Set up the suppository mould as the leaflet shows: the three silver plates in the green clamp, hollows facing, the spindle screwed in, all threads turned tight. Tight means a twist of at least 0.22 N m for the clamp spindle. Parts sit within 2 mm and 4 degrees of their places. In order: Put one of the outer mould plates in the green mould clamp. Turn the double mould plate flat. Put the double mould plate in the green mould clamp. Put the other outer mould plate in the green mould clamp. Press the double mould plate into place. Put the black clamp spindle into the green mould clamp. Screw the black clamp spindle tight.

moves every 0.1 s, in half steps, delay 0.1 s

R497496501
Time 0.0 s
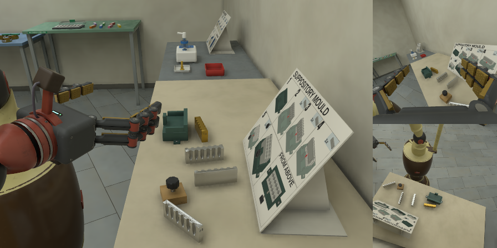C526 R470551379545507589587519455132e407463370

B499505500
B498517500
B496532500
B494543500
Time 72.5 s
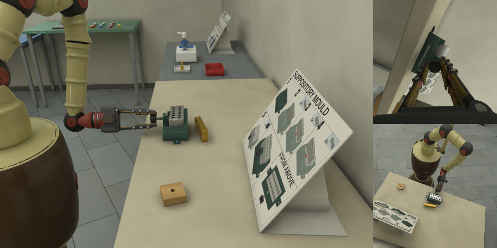C526 R465622507600500499500410544032e403521526

R499500493609500501500
R499500493607500500500
R499502493607500500500
R499502493608502503500
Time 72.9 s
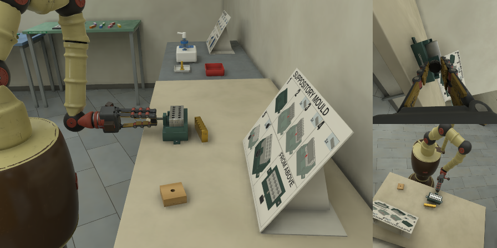C526 R465622507600499500500409458032e402520521

R499502493608502503500
R498504495608500503500
R498504495608500503500
R498504495607500504500
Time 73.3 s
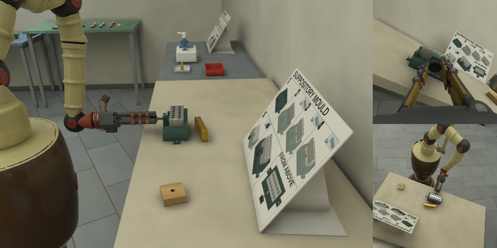C526 R465622506600498500499466406032e400520517

R498504495607500504500
R497502496607498504500
R497502496607498504500
R497502496608498503500
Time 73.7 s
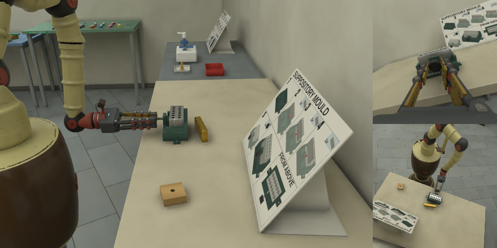C526 R465622506600499499500541409031e398519512

R497502496608498503500
R499502497608498503500
R499502497608498503500
R499502497606498502500
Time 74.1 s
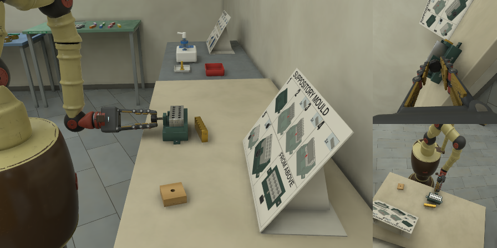C526 R465622506600499499500590456031e396519508

R498500499607498500500
R498500499609498501500
R498500499609498501500
R498500499607498500500
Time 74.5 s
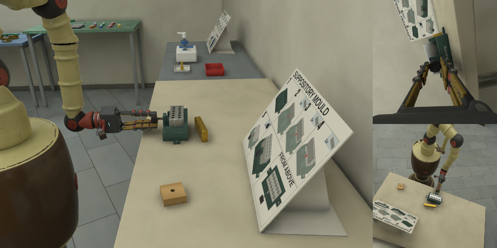C526 R465622506600500499500595532031e394519502

R496500498603498500512
R496498498585500500500
R496498498560500501500
R496498498531500500500
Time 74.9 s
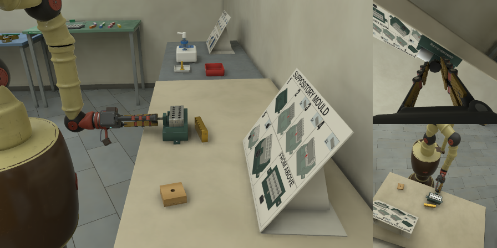C526 R465622506600500499501547588031e391519496

R496498498512500499500
Re515496532
hold
Re511496523
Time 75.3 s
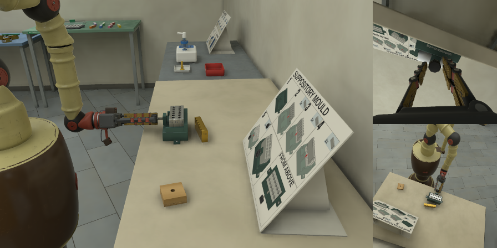C526 R465623506600500499501539592043e391520497

Re508498515
Re506498514
Re504502509
hold
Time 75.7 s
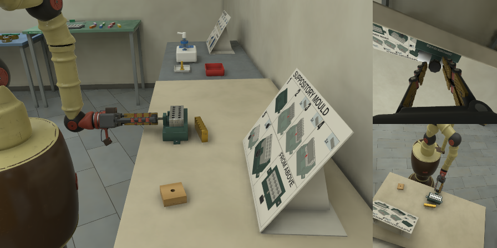C526 R465623506600500499501539592043e392519498

hold
R499496497455500500500
R499496497411500500500
R499498497393500500500
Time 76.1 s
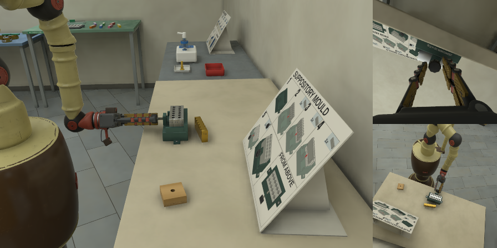C526 R465623506600500499501549587043e393519500

R501498498391500499500
R499496497391500499500
R499496497391500499500
R499498497391500499500
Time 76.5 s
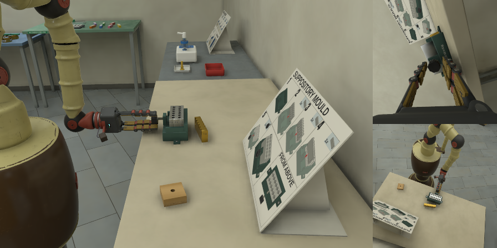C526 R465623506600500500500597525043e395519506

R499498497392500497500
R499498497392500497500
R499496497391500499500
R499496497391502499500
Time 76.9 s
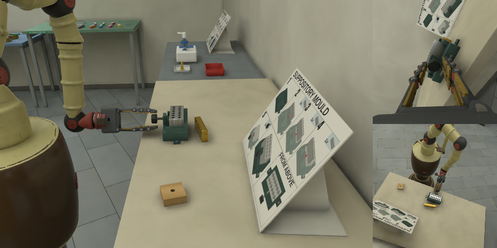C526 R465623506600500500500585447043e398519511

R499496497392500497500
R499498497391500499500
R499498497391500499500
R499498497391500499500
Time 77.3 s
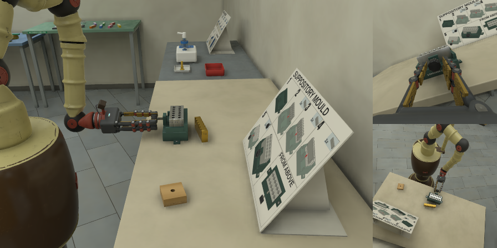C526 R465623506600500499499520402043e400519516

R499498497391500499500
R499496497391500499500
R499496497391500499500
R498498499391500499500
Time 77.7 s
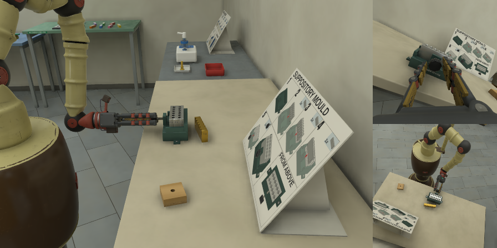C526 R465623506600500499500435424043e402520522

R498498499391500499500
R499496497391500499500
R499496497391500499500
R499498497391500499500
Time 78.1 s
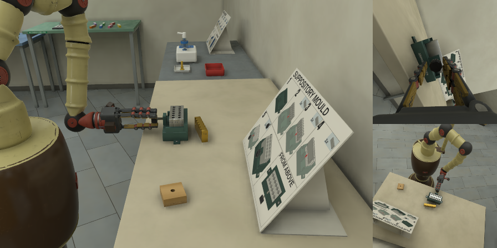C526 R465623506600500499500400495043e404521526

R499498497391500499500
R499496497391500499500
R499496497391500499500
R499496497391500499500
